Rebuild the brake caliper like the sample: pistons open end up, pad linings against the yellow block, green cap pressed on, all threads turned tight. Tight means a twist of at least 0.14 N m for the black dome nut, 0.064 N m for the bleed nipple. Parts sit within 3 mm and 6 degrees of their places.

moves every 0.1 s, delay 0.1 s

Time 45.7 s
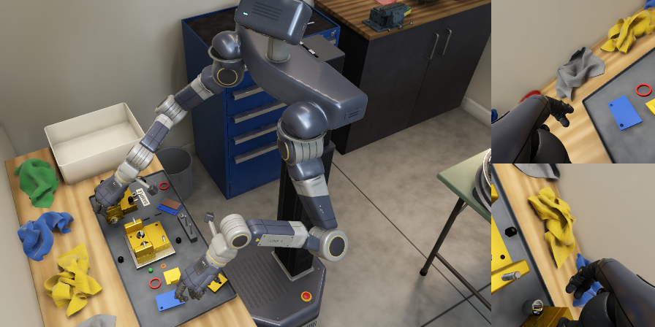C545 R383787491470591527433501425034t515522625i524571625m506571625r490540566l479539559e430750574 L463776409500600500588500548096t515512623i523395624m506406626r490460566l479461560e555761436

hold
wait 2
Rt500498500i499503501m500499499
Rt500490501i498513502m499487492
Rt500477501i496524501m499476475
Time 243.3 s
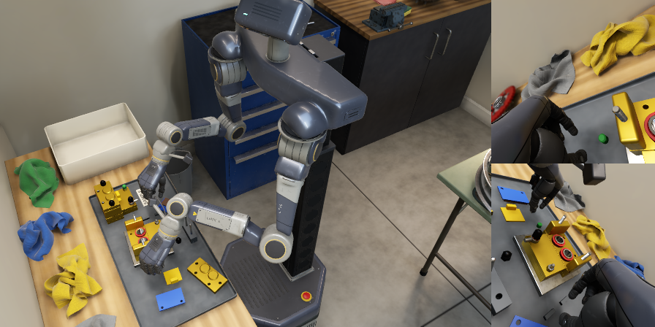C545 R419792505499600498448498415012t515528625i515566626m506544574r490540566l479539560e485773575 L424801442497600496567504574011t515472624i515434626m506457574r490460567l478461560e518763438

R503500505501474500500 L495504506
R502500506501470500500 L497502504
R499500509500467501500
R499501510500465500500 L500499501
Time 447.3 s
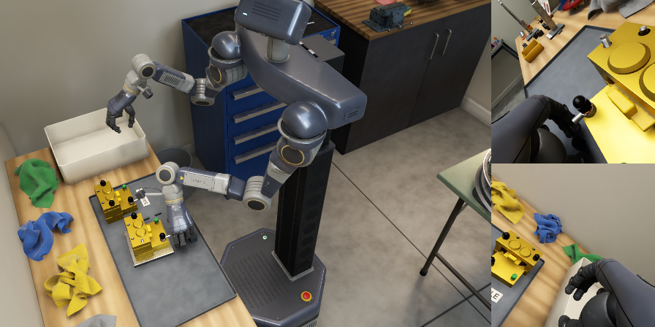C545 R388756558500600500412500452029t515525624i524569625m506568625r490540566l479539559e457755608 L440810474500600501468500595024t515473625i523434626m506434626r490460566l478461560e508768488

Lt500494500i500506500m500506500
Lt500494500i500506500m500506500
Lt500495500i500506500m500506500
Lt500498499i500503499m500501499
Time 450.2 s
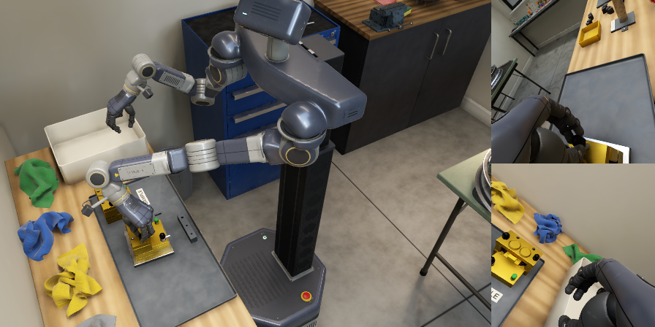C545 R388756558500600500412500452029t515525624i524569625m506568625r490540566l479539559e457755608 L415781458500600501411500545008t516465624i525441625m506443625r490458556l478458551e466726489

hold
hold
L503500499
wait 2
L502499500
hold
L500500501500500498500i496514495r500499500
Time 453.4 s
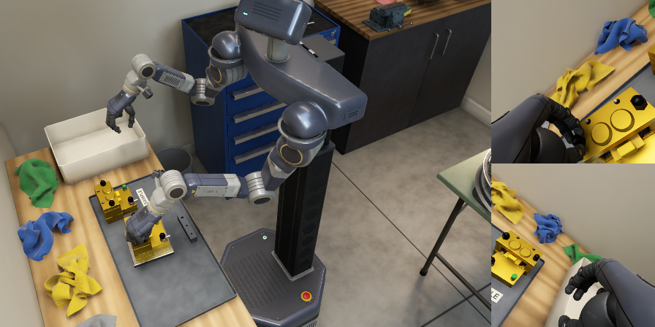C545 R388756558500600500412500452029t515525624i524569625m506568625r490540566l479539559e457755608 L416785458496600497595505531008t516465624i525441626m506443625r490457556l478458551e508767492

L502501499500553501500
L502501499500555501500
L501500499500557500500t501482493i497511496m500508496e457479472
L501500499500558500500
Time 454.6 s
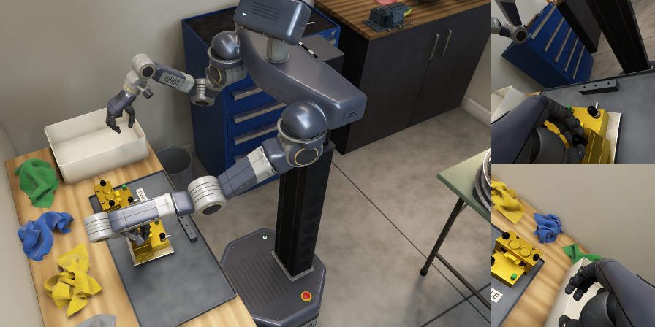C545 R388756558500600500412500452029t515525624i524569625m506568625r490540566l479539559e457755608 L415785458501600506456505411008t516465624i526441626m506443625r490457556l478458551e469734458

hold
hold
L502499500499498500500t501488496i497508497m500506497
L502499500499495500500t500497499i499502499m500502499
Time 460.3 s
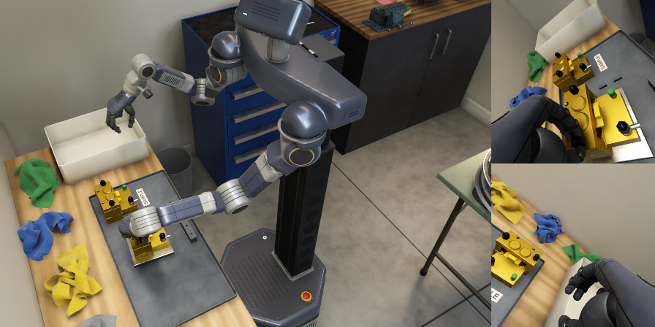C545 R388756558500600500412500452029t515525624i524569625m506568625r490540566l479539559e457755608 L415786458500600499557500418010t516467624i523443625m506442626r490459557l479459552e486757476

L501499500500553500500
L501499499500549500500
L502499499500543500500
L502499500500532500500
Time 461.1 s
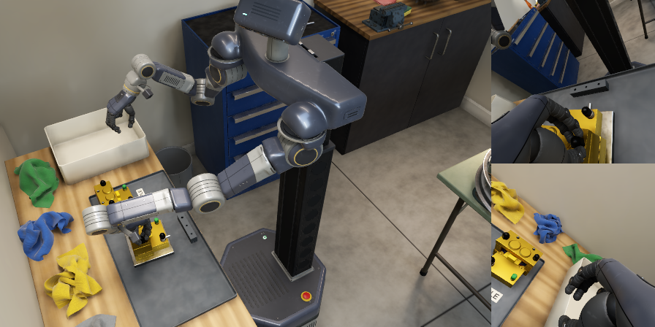C545 R388756558500600500412500452029t515525624i524569625m506568625r490540566l479539559e457755608 L415786458500600500448500415010t516467624i523443625m506442626r490458556l478458551e469735460

hold
Li500503499
Lt499488497
L501498500
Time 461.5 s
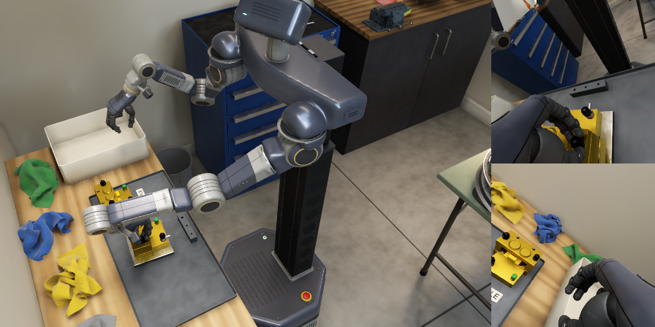C545 R388756558500600500412500452029t515525624i524569625m506568625r490540566l479539559e457755608 L415786458500600500448500415010t514468624i524443624m507442625r490457556l478458551e469735460

L501498501
hold
Lt499488496m499508497
Lt499486495i499504498
Lt500484494i498505498m499509496
Lt500492498i499502499m500505498
L502498501500498500500t500500501i500500501m501500500
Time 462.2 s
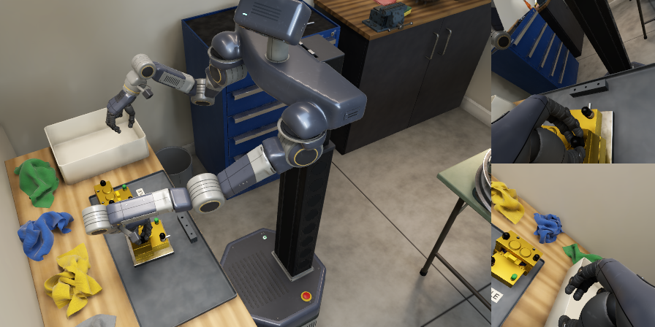C545 R388756558500600500412500452029t515525624i524569625m506568625r490540566l479539559e457755608 L415786458500600500448500415010t515467624i524443624m506442626r490457556l478458551e469735460

L501497501500494500500t500502500i501498500m500498500
L501496500500489500500t500502500i501497500m500497500
L502496500501482501500t500503499i500496499m500496499
L502498500500473501500t500507499i500492500m500491499r500501502l500501501
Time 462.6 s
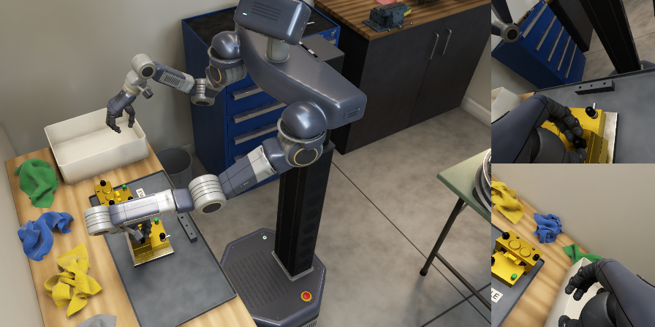C545 R388756558500600500412500452029t515525624i524569625m506568625r490540566l479539559e457755608 L415784458500600500459500409015t515470625i524440625m507439626r490457556l478458551e470737461

L502499499500464500500t500505500m500493500r500502506l501503503e515525516
L502499499500455500500t500503500i500494501r500501504l500501504
L502500500500450500500r500501503l501502504
L502499500500448500500t500499500r500501505l501501506
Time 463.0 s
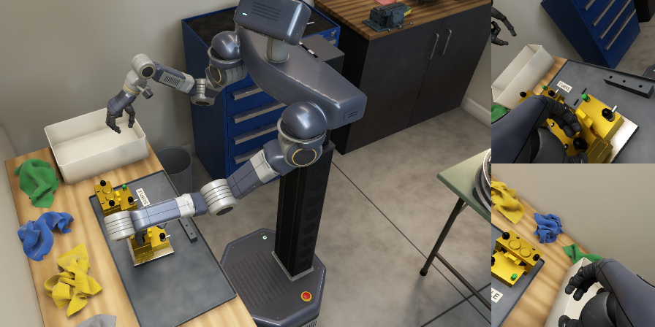C545 R388756558500600500412500452029t515525624i524569625m506568625r490540566l479539559e457755608 L415784458500600500518500402028t515476624i524433625m507432625r490459560l478460554e478749468

L501499500500447500500
L501499499500448500500r500500504e530521530
L501499499500448500500
L501499500500448499500r500500501
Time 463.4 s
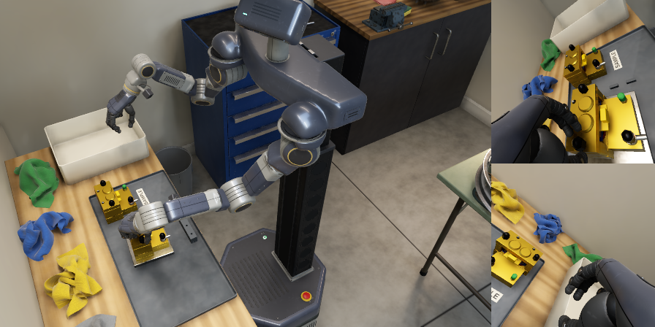C545 R388756558500600500412500452029t515525624i524569625m506568625r490540566l479539559e457755608 L415784458500600500584500445028t515475624i524432625m507432626r490460565l479461559e491760480

L501500500500448500500
L501500500500447500500e523507521
L501499500500447500500
L501499500500448500500
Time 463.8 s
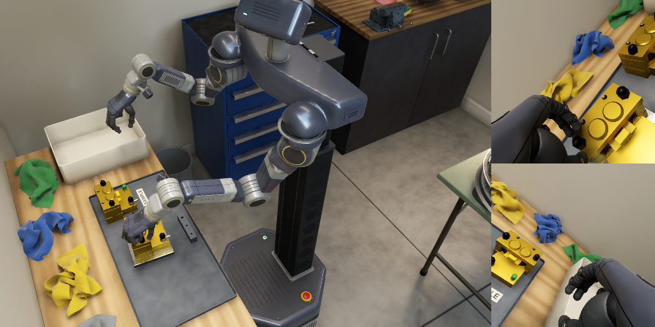C545 R388756558500600500412500452029t515525624i524569625m506568625r490540566l479539559e457755608 L415784458500600500597499523028t515475624i524432625m507432626r490460566l479461559e504766490

L500500500500448500500
L500500500500447499500
L501499501500447499500
L501499501500447499500
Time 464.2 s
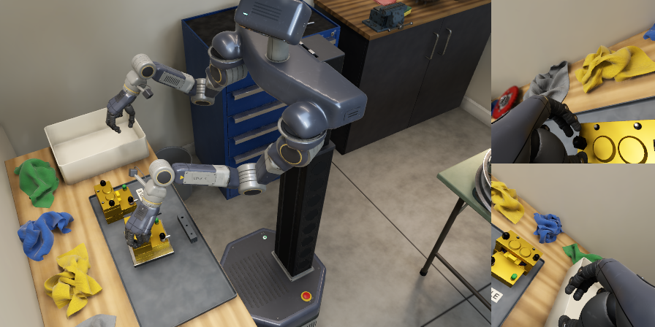C545 R388756558500600500412500452029t515525624i524569625m506568625r490540566l479539559e457755608 L415784458500600501551499586028t515475624i524432625m507432626r490460566l479461559e502762498

L501499500500447499500e461466512
L501499499500447499500
L501500500500450499500
L501500499499455500500
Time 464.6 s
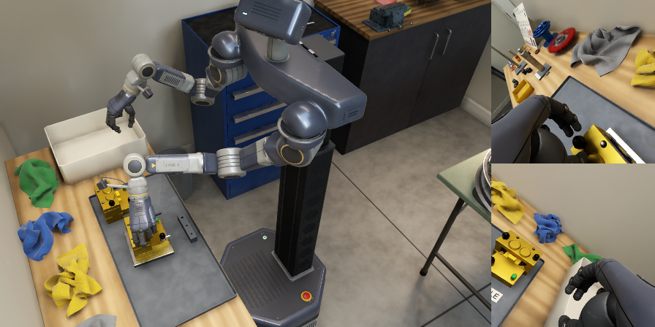C545 R388756558500600500412500452029t515525624i524569625m506568625r490540566l479539559e457755608 L415785458500600501473499596028t515475624i524432625m507432626r490460566l479461559e486748503

L502501499499463500500
L502501500500473500500
L502500500501484500500
hold
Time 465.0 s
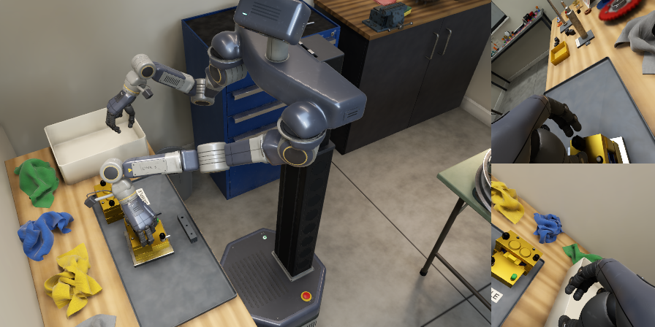C545 R388756558500600500412500452029t515525624i524569625m506568625r490540566l479539559e457755608 L415785458500600500430500572028t515475624i524432625m507432626r490460566l479461559e473736497

L502500500500499501500
hold
L501500500500500500500
hold
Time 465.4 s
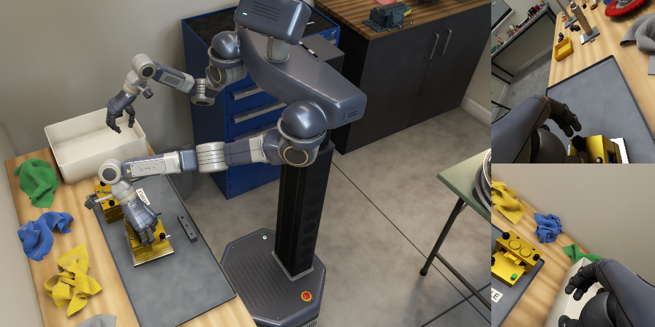C545 R388756558500600500412500452029t515525624i524569625m506568625r490540566l479539559e457755608 L415785458500600500428500570028t515475624i524432625m507432626r490460566l479461559e472735496

L501499499
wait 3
L502500499
hold
hold
Lt500496500i500504500m500505500
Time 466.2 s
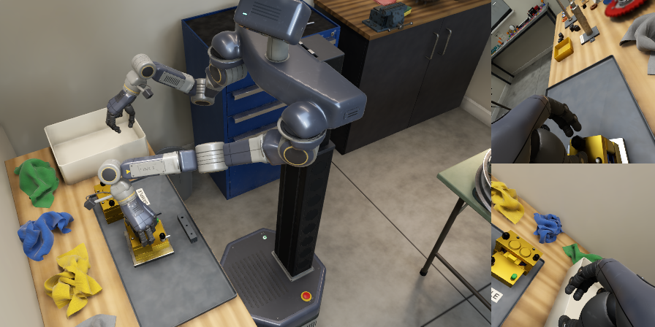C545 R388756558500600500412500452029t515525624i524569625m506568625r490540566l479539559e457755608 L415785458500600500428500570027t515475624i524432625m507432626r490460566l479461559e472734496

Lt500495500i500505500m500506500
L502500499500501500500
L502499500500502500500t500496500i499505500m500506500
L501499500500503500500t500496500i500505500m500506500
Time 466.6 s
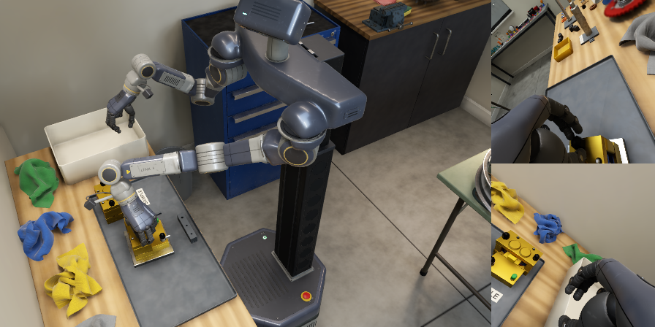C545 R388756558500600500412500452029t515525624i524569625m506568625r490540566l479539559e457755608 L415786458500600500429500570018t515470624i524437625m507437626r490460566l479461559e472735496

L501499500500504500500t500496500i500505500m500506500
L502499500500508500500t500501500i500505500m500501499
L502500500500513501500t500497499i499501499m500503498
L501500500500520501500t501490497i499503498m499506497r500500499l500499499e515514513
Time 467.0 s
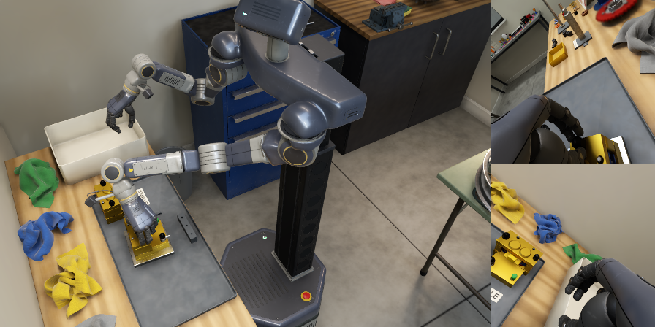C545 R388756558500600500412500452029t515525624i524569625m506568625r490540566l479539559e457755608 L415785458500600500436500577013t515469625i524441626m507441626r490460566l479461559e474737497

L501500500500529500500t501486496i499504498m499507497r500500497l500500497
L502500500500540500500l501500497
L502500499500548500500t499488497r500500497l501500497
L502500499500552500500t498488496i499505498m500507497r500500497l501499497
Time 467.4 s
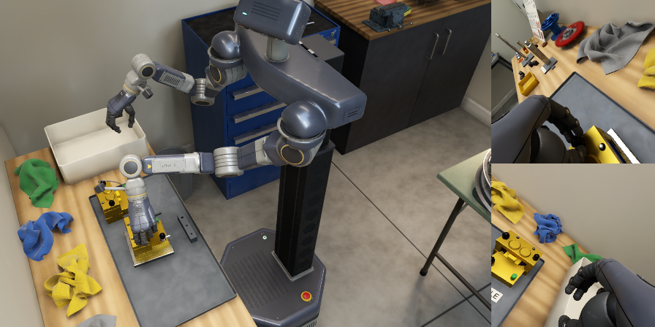C545 R388756559500600500412500452029t515525624i524569625m506568625r490540566l479539559e457755608 L415786458500600500483500598010t517467624i524441625m506442625r490460563l479461557e484747503

L501500499500552500500t498486495i499506498e537530495
L501500499500552500500t498485495i499507498m500508497r500500497l500500498
L501500499500553500500t498484494m500509496r500499497l500500498
L501500499500553501500l500500498
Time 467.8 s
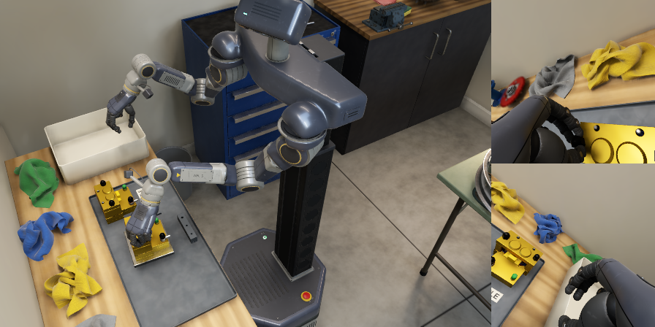C545 R388756558500600500412500452029t515525624i524569625m506568625r490540566l479539559e457755608 L415786458501600500559500581010t516467624i524442625m506442625r490460560l479460554e500760500

L502500499501553501500r500499498l500499498
L502500499501553500500
L501500499500552500500e486498482
L501500500501552500500i498506498r500499499l500499499
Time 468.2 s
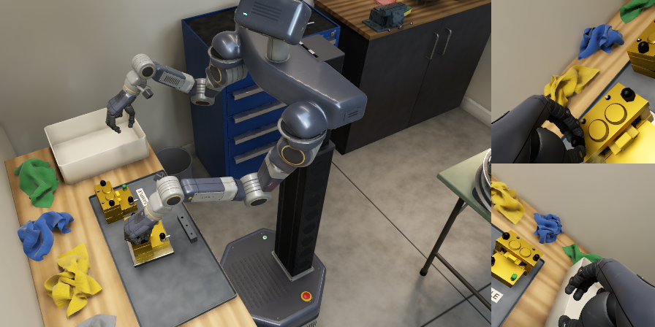C545 R388756558500600500412500452029t515525624i524569625m506568625r490540566l479539559e457755608 L415786458500600499599500513009t516467624i524443625m507441625r490459557l478459552e505766491

L501500500501553500500
L501499499501553500500
L501499499501553500500t499484495i499505498r500499499e464479474
L501499500501553500500
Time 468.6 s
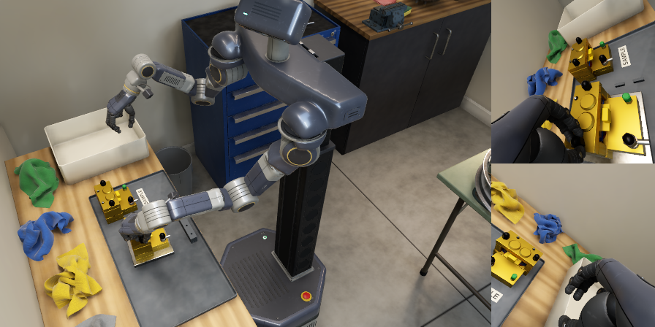C545 R388756558500600500412500452029t515525624i524569625m506568625r490540566l479539559e457755608 L415786458500600500578499437010t516467624i524443625m507442625r490458557l478459551e493761481

L501499500501553501500
L501499500500553501500
L501499500500552500500
L501499500500548500500
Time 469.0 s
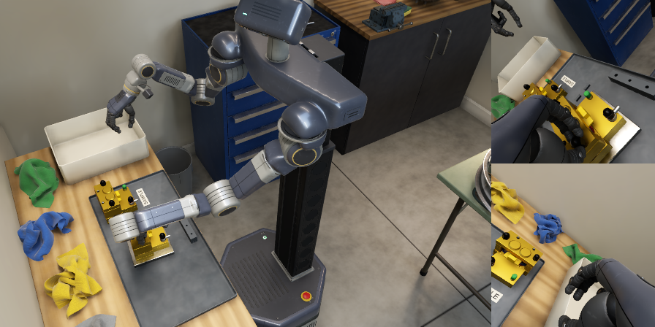C545 R388756558500600500412500452029t515525624i524569625m506568625r490540566l479539559e457755608 L415786458500600500508500400010t516467624i524443625m507442625r490458556l478459551e479750469

L501499500500542500500
L502499500500532500500
L502499500500521500500
L502499500500511500500t498486496i499504499m499507498r499499500
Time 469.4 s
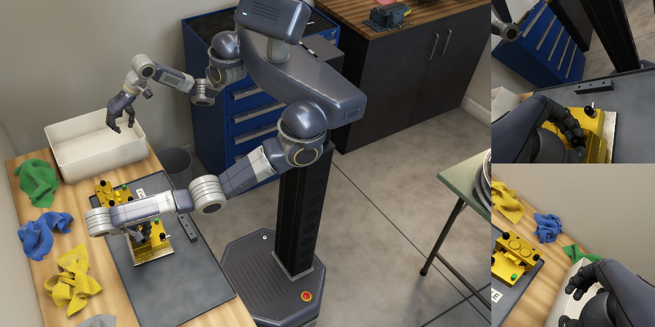C545 R388756558500600500412500452029t515525624i524569625m506568625r490540566l479539559e457755608 L415786458500600500453500412010t516467624i524443625m507442625r490458556l478459551e470737460

Lt497489496i499502499m499506498
hold
hold
hold
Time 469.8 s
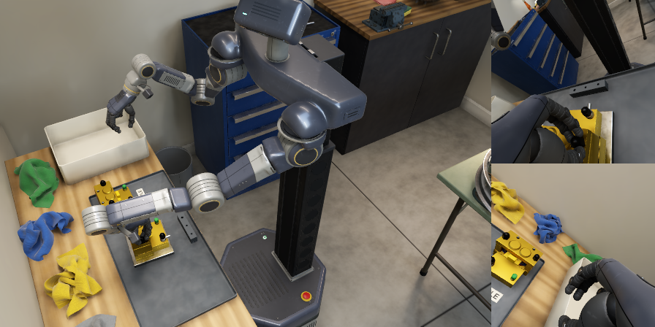C545 R388756558500600500412500452029t515525624i524569625m506568625r490540566l479539559e457755608 L415786458501600500448500415010t515467624i523442625m506441626r490457556l478459551e469734460

hold
L501499501
L501499501500500501500
Lt498488496i500503499m500507497
Lt498486496i499504499m500508497
Lt499484495i499505499m500509496
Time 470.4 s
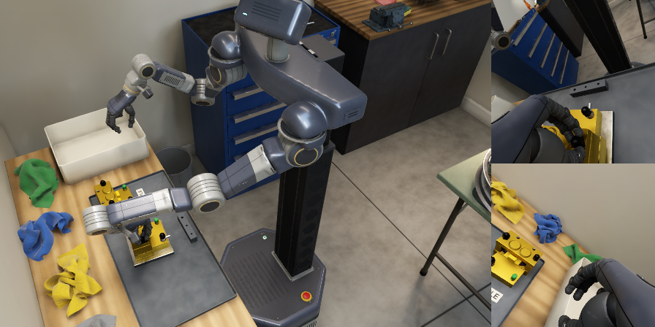C545 R388756558500600500412500452029t515525624i524569625m506568625r490540566l479539559e457755608 L415786458500600500448500415010t515467624i524442625m506441626r490457556l478459551e469735460

hold
L501498501500499500500t499492498i500503499m500505498
L501498501500497500500t500501500i500500499m499500500
L501498501500493500500t500502500i500498500m500498500
L502497501500488500500t500503500i500497500m500497500
